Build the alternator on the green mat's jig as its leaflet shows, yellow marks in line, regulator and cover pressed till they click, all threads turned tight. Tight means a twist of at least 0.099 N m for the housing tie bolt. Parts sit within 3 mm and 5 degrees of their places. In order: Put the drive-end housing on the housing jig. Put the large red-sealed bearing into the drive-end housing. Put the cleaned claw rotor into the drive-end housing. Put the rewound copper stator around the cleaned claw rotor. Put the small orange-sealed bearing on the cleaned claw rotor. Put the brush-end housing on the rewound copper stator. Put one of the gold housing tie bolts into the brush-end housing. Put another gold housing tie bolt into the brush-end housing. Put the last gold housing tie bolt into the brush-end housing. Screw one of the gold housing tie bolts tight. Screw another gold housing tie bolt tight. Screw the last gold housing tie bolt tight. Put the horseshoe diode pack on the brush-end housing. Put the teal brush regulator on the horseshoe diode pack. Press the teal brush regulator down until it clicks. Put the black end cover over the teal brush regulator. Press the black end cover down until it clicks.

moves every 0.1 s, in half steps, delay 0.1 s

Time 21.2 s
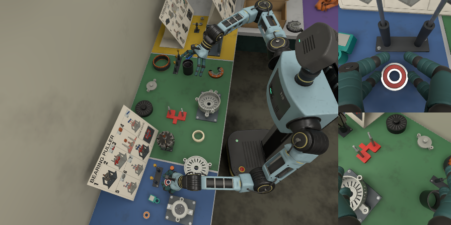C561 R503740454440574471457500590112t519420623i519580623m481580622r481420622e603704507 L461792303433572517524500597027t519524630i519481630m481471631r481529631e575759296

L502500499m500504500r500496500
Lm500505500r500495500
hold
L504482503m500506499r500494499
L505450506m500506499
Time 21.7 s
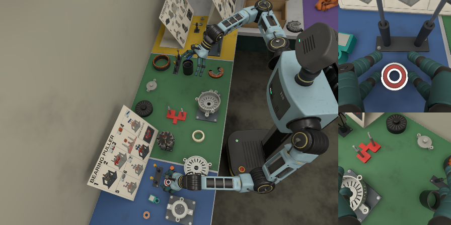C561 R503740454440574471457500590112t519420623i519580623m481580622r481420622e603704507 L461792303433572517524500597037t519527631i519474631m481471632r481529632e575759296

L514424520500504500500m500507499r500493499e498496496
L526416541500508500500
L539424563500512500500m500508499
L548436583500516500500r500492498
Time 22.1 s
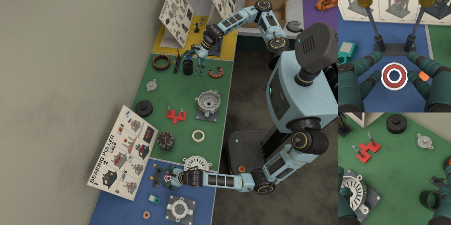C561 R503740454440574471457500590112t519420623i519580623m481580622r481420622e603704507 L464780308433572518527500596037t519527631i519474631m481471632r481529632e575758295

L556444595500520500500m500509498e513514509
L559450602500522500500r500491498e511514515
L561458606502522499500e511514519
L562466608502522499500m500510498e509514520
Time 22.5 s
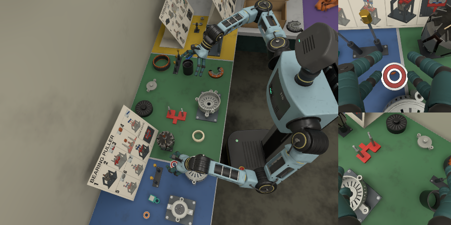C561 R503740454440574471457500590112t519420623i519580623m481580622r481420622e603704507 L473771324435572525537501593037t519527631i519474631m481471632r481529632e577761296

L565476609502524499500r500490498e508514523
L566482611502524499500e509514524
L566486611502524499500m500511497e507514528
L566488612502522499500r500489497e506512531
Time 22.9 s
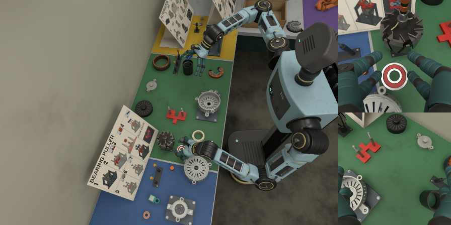C561 R503740454440574471457500590112t519420623i519580623m481580622r481420622e603704507 L484767344439572533549501587037t519527631i519474631m481471632r481529632e579763299

L565486613500522500500e502512532
L565486613500524500500m500511497r500488497e499510536
L566486611500524500500m500512497e496508539
L565486609502524499500r500488497e493506537
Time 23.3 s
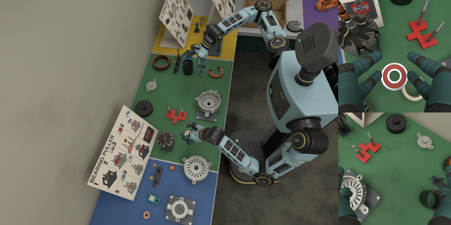C561 R503740454440574471457500590112t519420623i519580623m481580622r481420622e603704507 L495765363444572541560501580037t519527631i519474631m481472631r481528631e580765305

L565486609502522499500e482496522
L565488609502522499500m500513497r500487497
L565488609502524499500e472488520
L566488611502524499500r500486497e468486526
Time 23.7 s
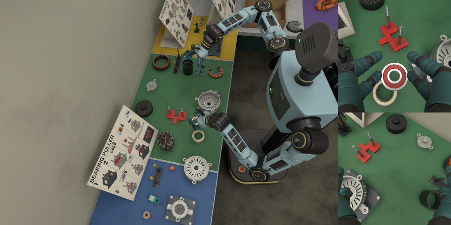C561 R503740454440574471457500590112t519420623i519580623m481580622r481420622e603704507 L505763383450572548569501572037t519527631i519474631m481472631r481528631e578765310

L566490611502524499500m500514497e463480524
L567494610500522500500e462478531
L566498606500522500500e468482540
L562502603502522499500m500515496r500485496e467478538
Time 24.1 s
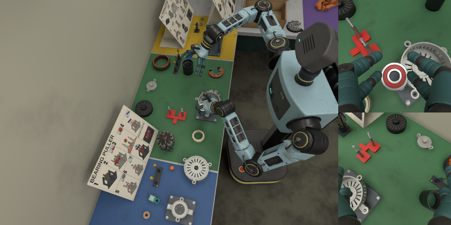C561 R503740454440574472457500590112t519420623i519580623m481580622r481420622e603704507 L517761403457572554578501562037t519527631i519474631m481472631r481528631e572763315

L553514588502520499500e476484533
L541534567502516499500
L529556542m500516496r500484496
L516576519
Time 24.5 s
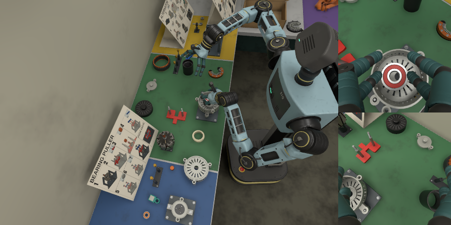C561 R503740454440574471457500590112t519420623i519580623m481580622r481420622e603704507 L525765418463572558585501553037t519527631i519474631m481472631r481528631e568760321

L509570505
L504546498m500517496r500483496
hold
hold
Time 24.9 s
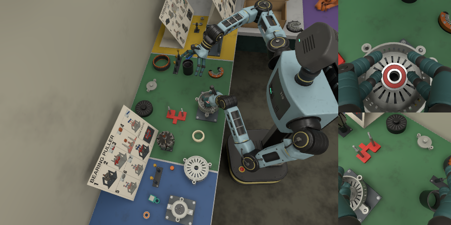C561 R503740454440574471457500590112t519420623i519580623m481580622r481420622e603704507 L526776420463572559585500552037t519527631i519474631m481472631r481528631e571762320

L501500497r500482496
Lm500518496
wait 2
L501498497m500519495r500481495
L500498496
hold
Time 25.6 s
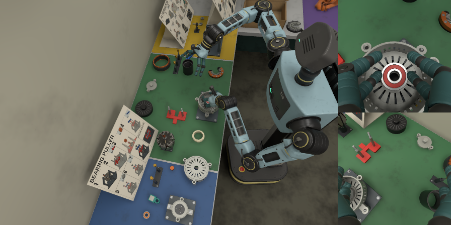C561 R503740454440574471457500590112t519420623i519580623m481580622r481420622e603704507 L526776419464572559585500552037t519527631i519474631m481472631r481528631e572763319

hold
Lm500520494
Lr500480494
hold
Lm500520494
L504502498500502500500r500479494
L504506498m500521494
L504508498
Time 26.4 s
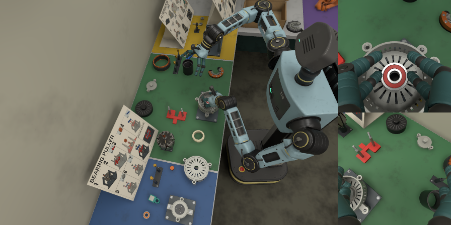C561 R503740454440574471457500590112t519420623i519580623m481580622r481420622e603704507 L526776419464572559585500552037t519527631i519474631m481472631r481528631e571762319

L504510498
L504510498r500478493
L503512496m500522493
L503512496
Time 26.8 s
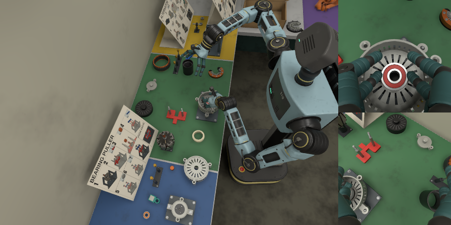C561 R503740454440574471457500590112t519420623i519580623m481580622r481420622e603704507 L526778419464572560586500552037t519527631i519474631m481472631r481528631e572763319

L503512496
L502510499
L502510499m500523493r500477493
L502510499
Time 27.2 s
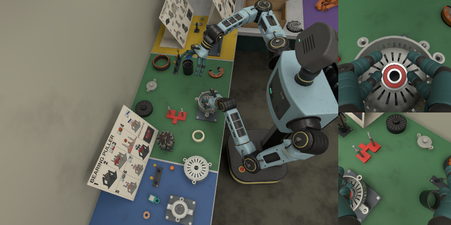C561 R503740454440574471457500590112t519420623i519580623m481580622r481420622e603704507 L526780419464572560586500552037t519527631i519474631m481472631r481528631e573763318

L503510496r500477492e508504503
L503508496
L502498499m500524492
Lr500476492
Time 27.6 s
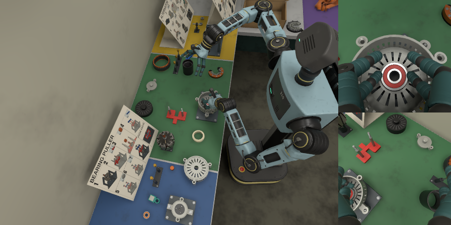C561 R503740454440574471457500590112t519420623i519580623m481580622r481420622e603704507 L526781419464572559586500552037t519527631i519474631m481472631r481528631e573763318

hold
L503498496
hold
Lm500525492
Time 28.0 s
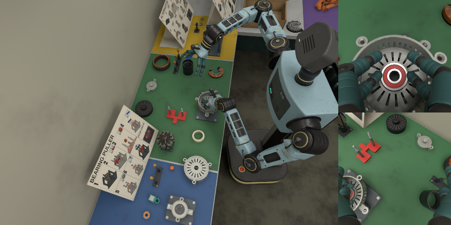C561 R503740454440574471457500590112t519420623i519580623m481580622r481420622e603704507 L526781419464572559586500552037t519527631i519474631m481472631r481528631e573764318

Lt500509500i500490500m500516494r500485494
Lm500514495r500487495
Lm500513495r500488495
Lt500503500m500511496r500489496
Lm500510497r500490497
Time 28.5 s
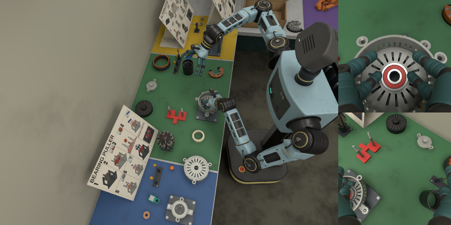C561 R503740454440574471457500590112t519420623i519580623m481580622r481420622e603704507 L526781419464572559586500552053t519535631i519465631m481472630r481528630e573764318

Lm500508497r500492498
Lm500507498r500493498
Lm500506498r500495499
Lm500504499r500496499
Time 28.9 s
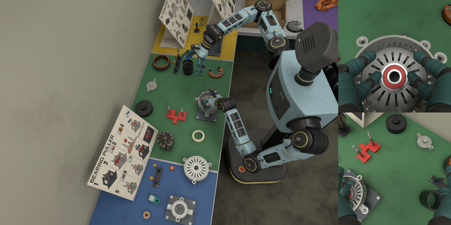C561 R503740454440574471457500590112t519420623i519580623m481580622r481420622e603704507 L526781419464572559586500552056t519536631i519464631m481471630r481529630e573763318

Lm500503499r500497499
L503498496m500502500r500499500
Lm500501500r500500501
Lm500499500r500501500
Lm500498500r500502500
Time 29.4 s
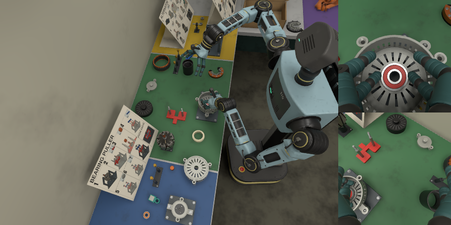C561 R503740454440574471457500590112t519420623i519580623m481580622r481420622e603704507 L526781419464572559586500552056t519536631i519464631m481471630r481530631e573763318

Lm500497501r500503500
Lm500496501r500504501
Lt500502500i500498500m500493501r500507501
Lm500493500r500508500
Lm500492500r500508500
Lm500493500r500507500
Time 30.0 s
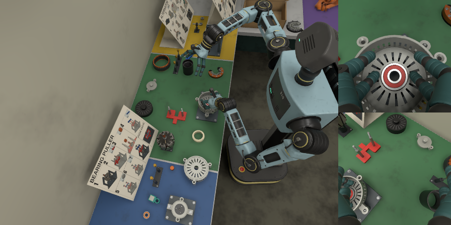C561 R503740454440574471457500590112t519420623i519580623m481580622r481420622e603704507 L526781419464572559586500552058t519537631i519463631m481466631r481534631e573763318

Lm500493500r500507500
hold
Lr500506499
hold
Lm500495499r500506499
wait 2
L503462496m500494500
L503426496t500506500i500494500m500488499r500512499
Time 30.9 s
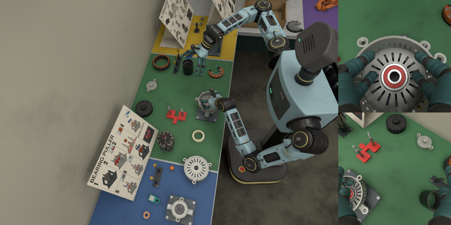C561 R503740454440574471457500590112t519420623i519580623m481580622r481420622e603704507 L526781419464572559586500552059t519538631i519463631m481462631r481538631e573763318

L496400491501498502500t500518500i500482500m500480499r500520499
L485402483498494501500t500525501i500472500m500476500r500524500
L465418463497488499500t500518500
L445434444496480497500t500512499i500487499m500490500r500510500
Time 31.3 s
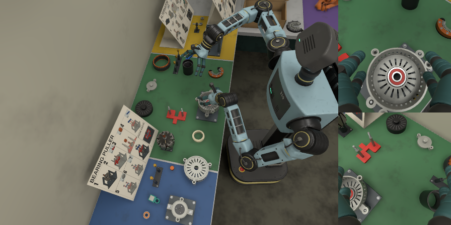C561 R503740454440574471457500590112t519420623i519580623m481580622r481420622e603704507 L525765417463572558584500554101t519559632i519442632m481439631r481561631e568760320

L429448425496474497500t500505499m500497500r500503500
L418456415496470497500e477480480
L413462410496468497500e479480479
L411464409496466497500e476474478
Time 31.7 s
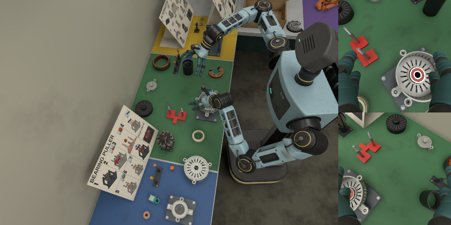C561 R503740454440574471457500590112t519420623i519580623m481580622r481420622e603704507 L512756405456574551576500566112t519566631i519435631m481434631r481566631e563756317

L411464409496466495500e466458465
L411464409496466495500e463452464
L412462407496466497500e467454472
L412462407496466497500e474460482
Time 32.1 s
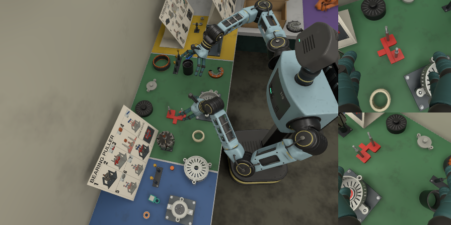C561 R503740454440574471457500590112t519420623i519580623m481580622r481420622e603704507 L496750389449577539561499579112t519566631i519435631m481434631r481566631e558750312

L412464407496466497500e476462487
L413470409496468495500e474454482
L414488412496468497500e475454474
L418508415496470497500
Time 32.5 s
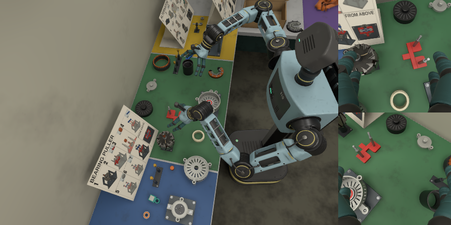C561 R503740454440574471457500590112t519420623i519580623m481580622r481420622e603704507 L480745373445579527544500590112t519566631i519435631m481434631r481566631e553742309

L426538422498472496500
L434564431499476498500
L451586448499480498500
L467592463498486501500
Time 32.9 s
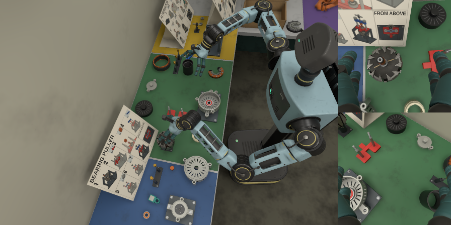C561 R503740454440574471457500590112t519420623i519580623m481580622r481420622e603705507 L467752360444581518529500596112t519566631i519435631m481434631r481566631e551738305

L483570477498492501500
hold
hold
hold
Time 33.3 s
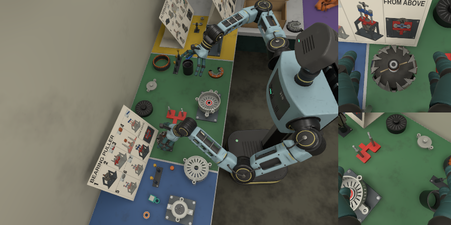C561 R503740454440574471457500590112t519420623i519580623m481580622r481420622e603704507 L463762356443581514525500597112t519566631i519435631m481434631r481566631e553741305

hold
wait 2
L501522497
L501546497502498499500e506504493
L501556497
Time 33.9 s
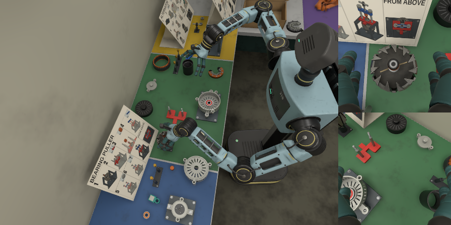C561 R503740454440574471457500590112t519420623i519580623m481580622r481420622e603704507 L463764356443581514525501597112t519566631i519435631m481434631r481566631e554741305

L503554496
L503542496
L504530498
hold
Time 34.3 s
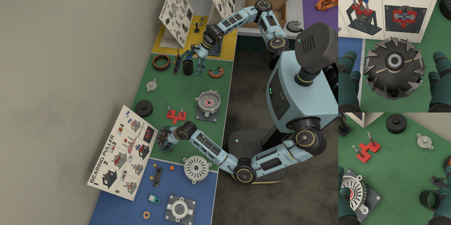C561 R503740454440574471457500590112t519420623i519580623m481580622r481420622e603704507 L463773356443581514524500597112t519566631i519435631m481434631r481566631e555743303

L504506498
hold
Lt500494500i500506500m500506500r500493500
Lt500488500i500512500m500512500r500487500
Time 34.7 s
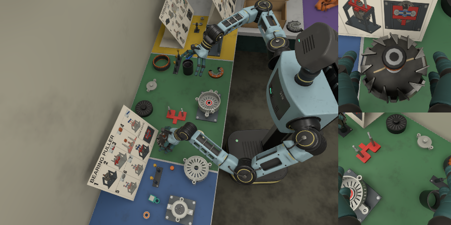C561 R503740454440574471457500590112t519420623i519580623m481580622r481420622e603704507 L463775356443581514524500597112t519566631i519435631m481434631r481566631e556744303

Lt500488500i500512500m500512500r500488500
Lt500489500i500511500m500511500r500488500
Lt500498501i500504501m500504501r500496501
Lt500485502i500525502m500525502r500475502
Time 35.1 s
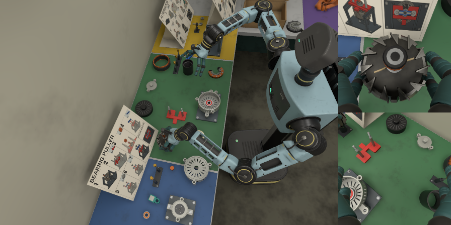C561 R503740454440574471457500590112t519420623i519580623m481580622r481420622e603704507 L463775356443581514524500597092t519554631i519446631m481445631r481554631e556744303

Lt500469500i500548496m500548497r500453496
Lt500462497i500558489m500558490r500442489
hold
Lm500557489
Lr500444488
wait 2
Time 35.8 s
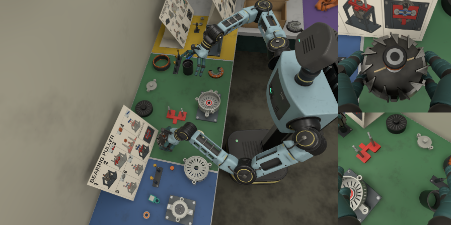C561 R503740454440574471457500590112t519420623i519580623m481580622r481420622e603704507 L463775356444581514524500597090t519552632i519447632m481447632r481552632e555743304

L502488499
L502476499
L499464498
L502450499
L504430498
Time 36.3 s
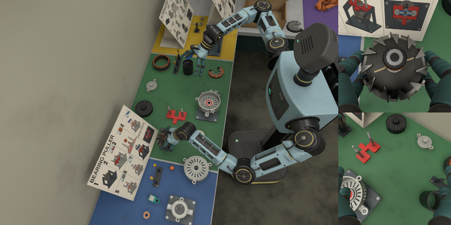C561 R502740454440575471457500590112t519420623i519580623m481580622r481420622e603704507 L463774356445582514524500597089t519552632i519447632m481447632r481552632e555743304

L506414499
L507400501501502506500
L514380507500504504500
L530390521502510504500e485474505
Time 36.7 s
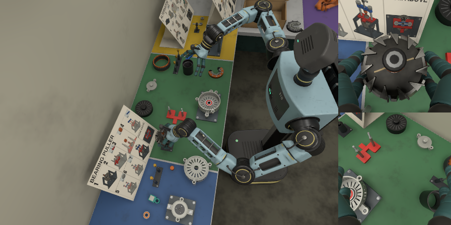C561 R503740454440575471457500590112t519420623i519580623m481580622r481420622e603704508 L463763356444582514524500597089t519552632i519447632m481448632r481551632e553740303

L548408535502514504500e490486507
L568438554501522502500e499500507
L577454565501526502500e503506505
L585464573501528502500e503508507
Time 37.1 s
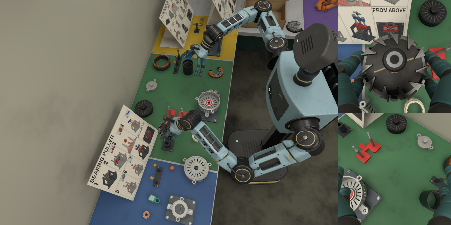C561 R503740454440575471457500590112t519420623i519580623m481580622r481420622e603704507 L471750363445581519533500594089t519552632i519447632m481448632r481551632e551737303

L589470575501528502500e502510510
L589470575501530502500e502508513
L589472575501530502500e500508518
L589472575503530501500e499506521
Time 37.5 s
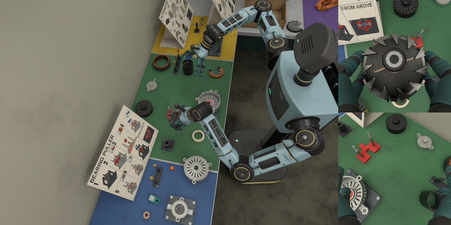C561 R503740454440575471457500590112t519420623i519580623m481580622r481420622e603704508 L485748376449581528549500587089t519552632i519447632m481448632r481551632e552739305

L591472574503530501500e497504521
L591470574503530501500
L590470573501530502500
L588470574503530501500
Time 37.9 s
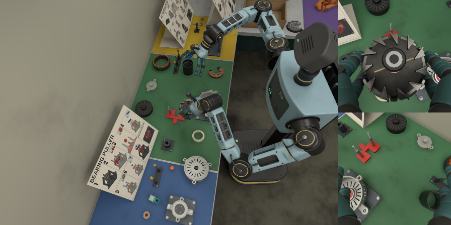C561 R503740454440575471457500590112t519420623i519580623m481580622r481420622e603704507 L499746389455581537563500578089t519552632i519447632m481448632r481551632e552740309

L588472574503530501500
L590476573503530501500
L589480571501530502500e498504547
L585488568501530502500e503508547
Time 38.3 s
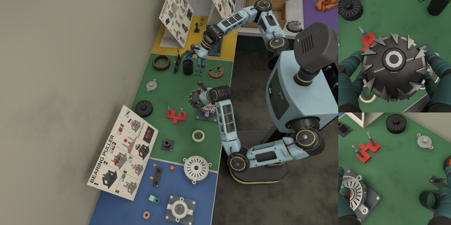C561 R503740454440575471457500590112t519420623i519580623m481580622r481420622e603704507 L514744403462581544576500565089t519552632i519447632m481448632r481551632e551740315

L578496563502526499500e504510542
L563518550502520499500e507514525
L546538531502514499500
L527562514
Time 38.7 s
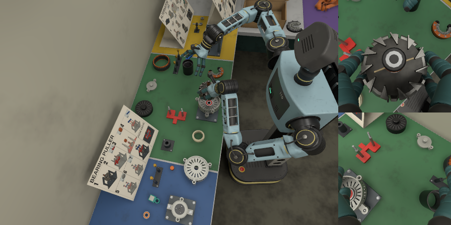C561 R503740454440574471457500590112t519420623i519580623m481580622r481420622e603704507 L526747414469581549584500554089t519552632i519447632m481448632r481551632e552742322

L514572502503504501500
L507554497
hold
L506498495
